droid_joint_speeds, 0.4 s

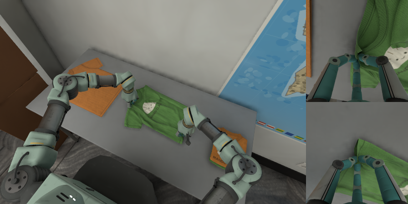R joints 88 31 -101 89 -119 93 128, 541 -162 27, 0 0 -100, 12 99 0, 3, tips 0 -6 147, 9 6 147, -10 7 147. L joints 92 30 -109 76 -109 86 -18, 586 207 23, 0 0 -100, 79 -61 -1, 1, tips 0 11 144, 6 -5 142, -5 -4 142. Torso joints 259. Base. Camera 160 -128 888, 49 21 -85, 43 -90 3

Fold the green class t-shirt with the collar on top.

[0.22, 0.04, 0.03, 0.08, 0.10, 0.18, -0.12, 0.80, 0.000, 0.000, 0.000, 0.000, 0.000, 0.000, 0.000, 0.000, 0.000, 0.23, 0.07, 0.01, 0.19, 0.04, 0.19, 0.06, 0.95, 0.000, 0.000, 0.000, 0.000, 0.000, 0.000, 0.000, 0.000, 0.000, 0.000, 0.000, 0.000, 0.000]
